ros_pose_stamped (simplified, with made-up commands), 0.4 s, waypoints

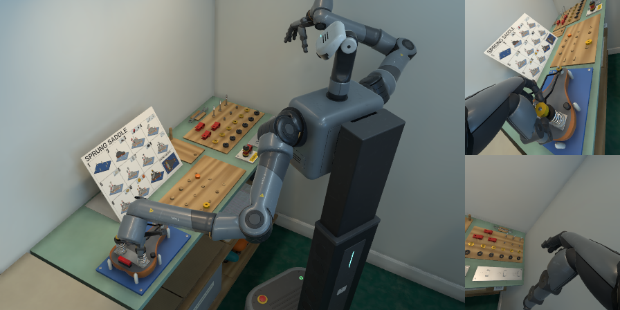R 550 -253 501, 0 0 -100, 100 0 0, 96, tips 17 -13 122, 29 106 123, 6 107 125, -18 107 121. L 171 662 132, -2 -1 -100, -97 23 1, 19, tips 17 -22 108, 26 -70 108, 6 -44 72, -13 -40 64. Base. Camera -789 953 1287, 65 -44 -62, -54 -84 3
right_pose: {position: {x: 0.5504, y: -0.2529, z: 0.5006}, orientation: {x: -0.708, y: -0.707, z: 0.000, w: 0.000}}
right_gripper: {position: 0.0960}
right_thumb: {thumb_x: 0.0168, thumb_y: -0.0127, thumb_z: 0.1219}
right_index: {index_x: 0.0291, index_y: 0.1060, index_z: 0.1235}
right_middle: {middle_x: 0.0056, middle_y: 0.1070, middle_z: 0.1246}
right_ring: {ring_x: -0.0180, ring_y: 0.1068, ring_z: 0.1211}
left_pose: {position: {x: 0.1714, y: 0.6619, z: 0.1317}, orientation: {x: 0.621, y: -0.784, z: 0.000, w: 0.012}}
left_gripper: {position: 0.0188}
left_thumb: {thumb_x: 0.0169, thumb_y: -0.0217, thumb_z: 0.1076}
left_index: {index_x: 0.0261, index_y: -0.0704, index_z: 0.1084}
left_middle: {middle_x: 0.0056, middle_y: -0.0435, middle_z: 0.0722}
left_ring: {ring_x: -0.0131, ring_y: -0.0401, ring_z: 0.0645}
base: {forward: 0.0000, left: 0.0000, turn_left: 0.000}

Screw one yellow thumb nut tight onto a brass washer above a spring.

right_pose: {position: {x: 0.5504, y: -0.2534, z: 0.5002}, orientation: {x: -0.708, y: -0.707, z: 0.000, w: 0.000}}
left_pose: {position: {x: 0.1679, y: 0.6618, z: 0.1316}, orientation: {x: 0.899, y: -0.437, z: 0.002, w: 0.007}}
left_gripper: {position: 0.0191}
left_thumb: {thumb_x: 0.0175, thumb_y: -0.0217, thumb_z: 0.1076}
left_index: {index_x: 0.0259, index_y: -0.0705, index_z: 0.1084}
left_middle: {middle_x: 0.0056, middle_y: -0.0435, middle_z: 0.0743}
left_ring: {ring_x: -0.0132, ring_y: -0.0404, ring_z: 0.0658}
